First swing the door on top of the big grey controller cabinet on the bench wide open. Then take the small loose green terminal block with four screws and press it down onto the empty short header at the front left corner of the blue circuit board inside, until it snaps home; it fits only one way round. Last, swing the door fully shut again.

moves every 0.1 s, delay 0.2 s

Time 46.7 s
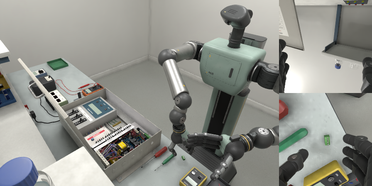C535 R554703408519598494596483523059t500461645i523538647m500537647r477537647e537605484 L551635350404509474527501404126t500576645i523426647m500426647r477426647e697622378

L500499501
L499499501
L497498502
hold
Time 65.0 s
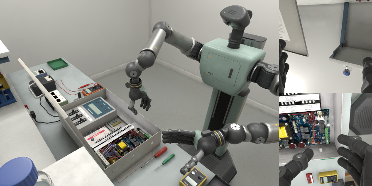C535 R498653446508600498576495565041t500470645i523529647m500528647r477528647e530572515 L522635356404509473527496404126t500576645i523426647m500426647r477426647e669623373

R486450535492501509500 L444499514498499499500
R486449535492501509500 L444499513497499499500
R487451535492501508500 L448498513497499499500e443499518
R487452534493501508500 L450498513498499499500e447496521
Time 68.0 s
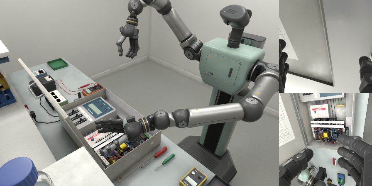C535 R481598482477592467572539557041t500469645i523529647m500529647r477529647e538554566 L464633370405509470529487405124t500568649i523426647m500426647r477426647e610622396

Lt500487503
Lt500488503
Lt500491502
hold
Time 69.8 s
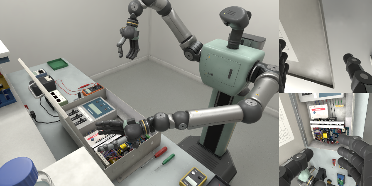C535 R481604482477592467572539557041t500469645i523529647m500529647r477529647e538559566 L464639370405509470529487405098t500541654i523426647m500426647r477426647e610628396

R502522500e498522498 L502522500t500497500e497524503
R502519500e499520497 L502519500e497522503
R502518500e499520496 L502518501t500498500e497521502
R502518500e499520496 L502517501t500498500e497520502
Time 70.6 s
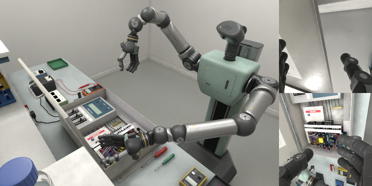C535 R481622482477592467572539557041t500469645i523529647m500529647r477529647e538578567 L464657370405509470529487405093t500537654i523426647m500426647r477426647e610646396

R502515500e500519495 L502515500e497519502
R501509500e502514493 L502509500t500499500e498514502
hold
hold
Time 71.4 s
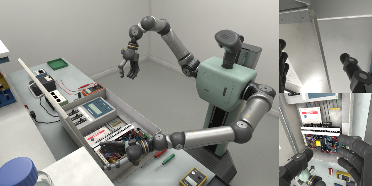C535 R481630482476591467572539557041t500469645i523529647m500529647r477529647e539586566 L465666370405509470529487405093t500536654i523426647m500426647r477426647e610654396

L483506500
L480508502499500500500t500490497
L483507501t500491497
L487504502t500490496
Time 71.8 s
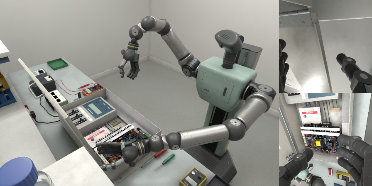C535 R481631482476592467572539557041t500469645i523529647m500529647r477529647e539586566 L458668370405509470528486405083t500527652i523426647m500426647r477426647e603656404

L492501503t500491496
Lt500491495
L502499501
Lt500496497
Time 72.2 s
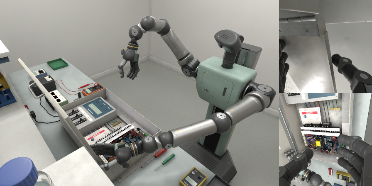C535 R481631482477591467572539557041t500469645i523529647m500529647r477529647e539586566 L453670370405509470528486405073t500517648i523426647m500426647r477426647e595657415

hold
hold
hold
L504498501
hold
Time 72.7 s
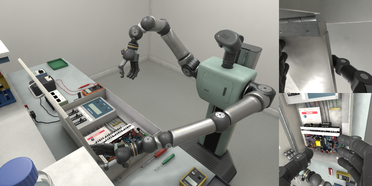C535 R481631482476592467572539557041t500469645i523529647m500529647r477529647e539586566 L453670370405509470528486405069t500513645i523426647m500426647r477426647e595657415

L504499501
hold
hold
hold
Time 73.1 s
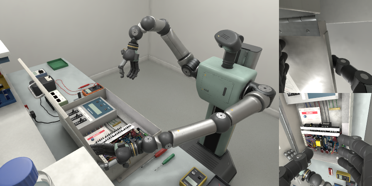C535 R481631482477592467572539557041t500469645i523529647m500529647r477529647e539586566 L453670370405509470529486405069t500513645i523426647m500426647r477426647e596657414

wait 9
L503495501500500501500
L503491501501500502500
L503488501501500503500t500497498
L504486503501500503500t500493495
L505483504501500504500t500489492
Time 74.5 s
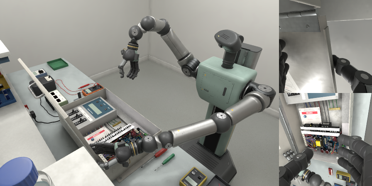C535 R481631482477592467572539557041t500469645i523529647m500529647r477529647e539586566 L453667370405507470529487405070t500514645i523426647m500426647r477426647e596657414

L505480506501500505500t500488492
L506477510501500505500t500486490
L508472513500501505500t500482489
L509466515496505505500t500479487
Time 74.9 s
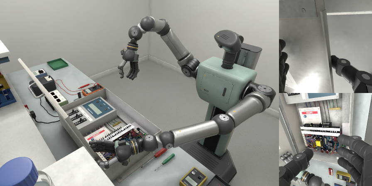C535 R481631481477592467572539557041t500469645i523529647m500529647r477529647e539586566 L454661369405502469531492405070t500514643i523426647m500426647r477426647e598656410

L510463516492509505500t500476486
L509465519489511504500t500475487
L509466521487513504500t500477489
L514471518486512505500t500487496
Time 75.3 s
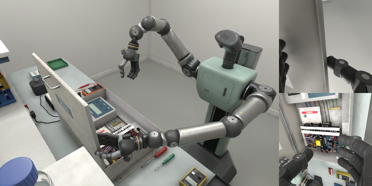C535 R482630482476591467572539557041t500469645i523529647m500529647r477529647e539586567 L458649373402494479522484404058t500501637i523426647m500426647r477426647e604652403

L520477510486510506500t500509508
R502499497 L522480509485509507500t500520512i500501500m500503501r500505502e516494485
R502499497 L525483512484510507500t500521511
L526488516485510509500t500516506
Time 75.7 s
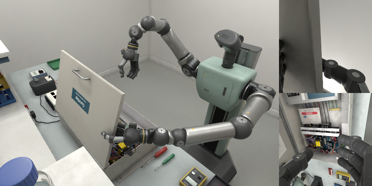C535 R481631482477592467572539557041t500469645i523529647m500529647r477529647e539586566 L464639381401484499507464407056t500497638i523424646m500423645r477422645e612648395

L526493518486510511500t500509503i500502501
L525499519487510512500
L525500519487510512500i500502501
L525504519487510512500
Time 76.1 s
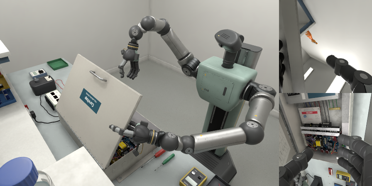C535 R481631482477592467572539557041t500469645i523529647m500529647r477529647e538586566 L475638390405474519498445417073t500511644i523422645m500421644r477420644e619650389

L524507518487509513500
L522510517488509513500
L519513515488508511500i500503501
L516512513489507509500
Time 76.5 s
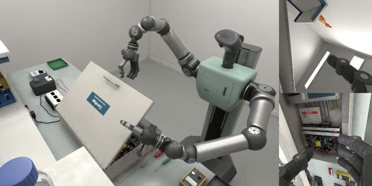C535 R481631482477592467572539557041t500469645i523529647m500529647r477529647e538586566 L484643400415465539497429430072t500512644i523423645m500423645r477422645e621657388

L513509511490506507500
L511506508492505506500
L509505506493504505500r500504502
L507501504495503503500
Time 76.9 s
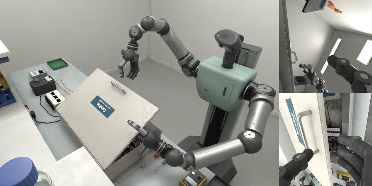C535 R481631482477592467572539557041t500469645i523529647m500529647r477529647e538586566 L490651406423462552500419441071t500512645i523425646m500424646r477423645e620663389

L505496503496502502500
hold
hold
hold
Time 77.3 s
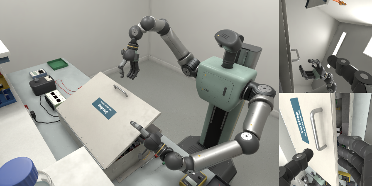C535 R481631482477592467572539557041t500469645i523529647m500529647r477529647e538586566 L492653407427462556502416445071t500512645i523425646m500424646r477423645e619665390

R493506493502500498500t500504500i500496500m500496500r500496500
R484514486504499495500t500505500i500494500m500494500r500494500
R480520481505499494500t500505500
R480521481505499494500t500505500i500495500m500495500r500495500
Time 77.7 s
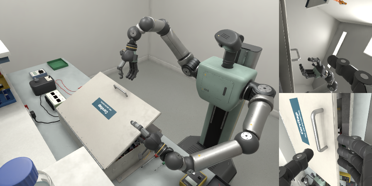C535 R476635478482594471574533559035t500473645i523525647m500525647r477525647e537586559 L492653407427462556502416446071t500512645i523424645m500424645r477423645e619666391

R486521485503499496500t500505499i500497499m500497499r500497499
R492522490502500498500t500516494i500491497m500491497r500491497
R497518496t500502500i500499500m500499500r500499500
R499514497t500508498i500495499m500495499r500495499
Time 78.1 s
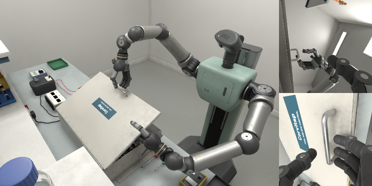C535 R470645472487596476575525561019t500482643i523519645m500518645r477518645e533589545 L492653407426462556502416445071t500512645i523424645m500424645r477423645e619665390

R501507499t500494502i500503501m500503501r500503501
R501502500t500495502
hold
hold
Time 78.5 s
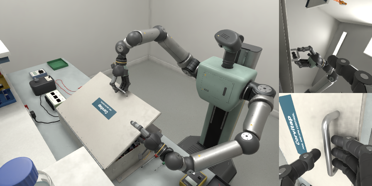C535 R470648471487596475575526561021t500480644i523520646m500519646r477519646e531591545 L492653407427462556502416445071t500512645i523424645m500424645r477423645e619665390

Rt500501500i500499500m500499500r500499500 Lt500499499
Rt500505500i500496500m500496500r500496500
hold
Ri500496500m500496500r500496500
Rt500505500i500496500m500496500r500496500
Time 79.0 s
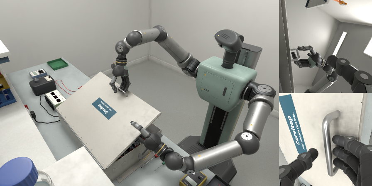C535 R470648471487596475575526561019t500481645i523518646m500518646r477518646e531591545 L492653407427462556502416445070t500511644i523424645m500424645r477423645e619665390

Ri500496500m500496500r500496500
Rt500505500i500496500m500496500r500496500
Rt500505500i500496500m500496500r500496500
Ri500496500m500496500r500501500
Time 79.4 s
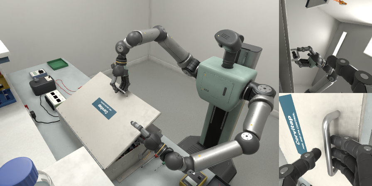C535 R470648471487596475575526561012t500485645i523514646m500514646r477514646e531591545 L492653407427462556502416445070t500511644i523424645m500424645r477423645e619665390

Rt500505500i500496500m500496500r500501500
Rt500505500i500496500m500495500
Ri500496500m500501500
Rt500504500i500496500m500501500
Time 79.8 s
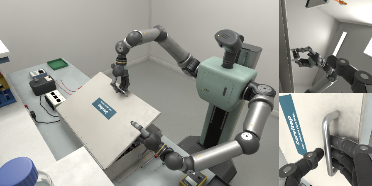C535 R470648471487596475575526561003t500490645i523510646m500510647r477514647e531591545 L492653407427462556502416446070t500511644i523424645m500424645r477423645e619665390

Rt500500499i500501500m500498499
Rt500506497i500497499m500494498r500496499
Rt500516491i500492496m500488496r500490496
Rt500524485i500486493m500484493r500485494 L501492500
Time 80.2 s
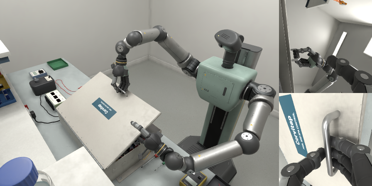C535 R470648471487596475575526561000t500493644i523508646m500510647r477514647e531591545 L492653407427462556502416446070t500511644i523424645m500424645r477423645e619665390

R502498501t500524484i500487493m500484492r500485494 L506500499e499501501
Ri500489495m500485493 L512508496e503503498
Rt500521486 L521511488
L529513478
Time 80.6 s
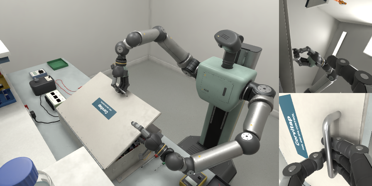C535 R470649471487596476575525561000t500499641i523503644m500508646r477509645e531592545 L494655406426462556502416446068t500511644i523425646m500426646r477426647e620665389

Rm500482492 L533509470
Rr500488494 L533501468t500500501
L534494472t500501501
R503495502 L534487479
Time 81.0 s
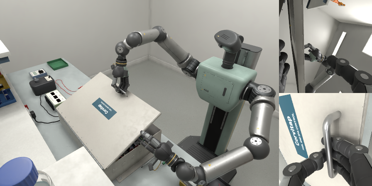C535 R470649471487596475575526561000t500499641i523503644m500510647r477509645e531592546 L508659392426462556501416446068t500512644i523425646m500426647r477427647e631667384

R505501504499500501500 L531478493
R508509507 L528472505
R511519510499500501500r500488495 L524472510e522475490
R512526511 L520476509e517480494
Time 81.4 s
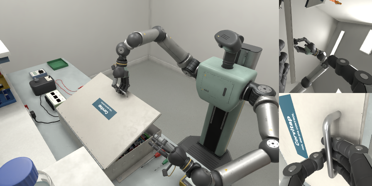C535 R471652472486596474575527561000t500499641i523502644m500510647r477509645e529593550 L519651389426462556502416445068t500512644i523425646m500426647r477427647e644660377

R512530511499500501500t500522485 L517479508
R512532510499501502500e485522522 L514484507
R509530509499501502500 L508491504
R508528508499500501500
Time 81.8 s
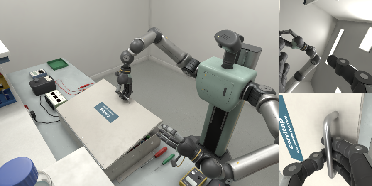C535 R475666475484595473574530560000t500499641i523502644m500510648r477508645e524600562 L526643392426462556501416445068t500512644i523425646m500426647r477427647e652652375

R507522506 L503498501
R506517506
R505512505500501501500e493513503
R504507504t500521486i500490495e493513502
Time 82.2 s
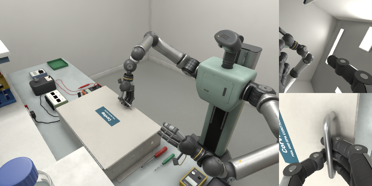C535 R477680477482594472574532559000t500500641i523501644m500510648r477507645e520607567 L526642392426462556501416446068t500512644i523425646m500426647r477427647e653651375

R504503504500500500500m500480491
Ri500494497
Rt500521486 L501499501
hold
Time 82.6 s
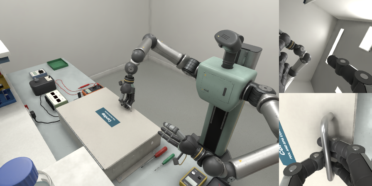C535 R477681477481594471574533559000t500500641i523496641m500510648r477502643e519610568 L527642392426462556501416446068t500512644i523425646m500426647r477427647e653651375

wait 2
L501498501
hold
Ri500497499 L501498502
hold
L501498501
hold
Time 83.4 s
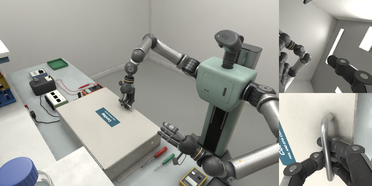C535 R477681477481594471574533559000t500500641i523496642m500510648r477502643e519610568 L526642393426462556501416446068t500512644i523425646m500426647r477427647e653652375

Rt500511494i500498499m500489496r500497499
Rt500499500i500500499m500499500r500499500
Ri500501500m500501500r500501500
R503500503i500501500
Rt500501499i500501500m500502500r500501500
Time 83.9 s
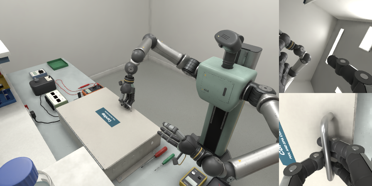C535 R477681477481594471574533559000t500498642i523496642m500510648r477503643e519610568 L526642393426462556501416446068t500512644i523425646m500426647r477427647e653652375

Rt500501499i500501500r500501500
Rt500496499i500506500m500505500r500506500
Rt500488501i500517503m500508499r500514502
Rt500481502i500520504m500512499r500517503
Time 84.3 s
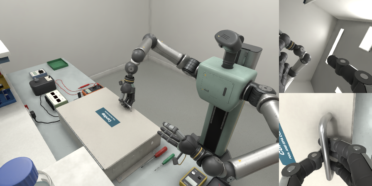C535 R477681477481594471574533559000t500496642i523499642m500512648r477505643e519610568 L526642393426462556501416446068t500512644i523425646m500426647r477427647e652652375

Rt500479502i500519504m500516499r500517503
Ri500514502m500517499r500512502
R501501501t500492501i500512502m500515500
Ri500511502m500512500r500502500
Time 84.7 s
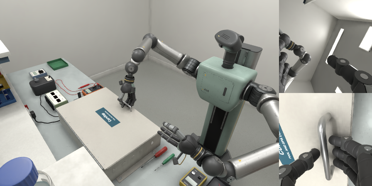C535 R477680477481594471574533559029t500476644i523517645m500523645r477524646e519610568 L526642393426462556502416446068t500512644i523425646m500426647r477427647e652652375

Ri500511502m500509501
Ri500511502r500499500
Ri500512502m500505502
R502498503i500512502m500504502
R504490506i500512502m500503503
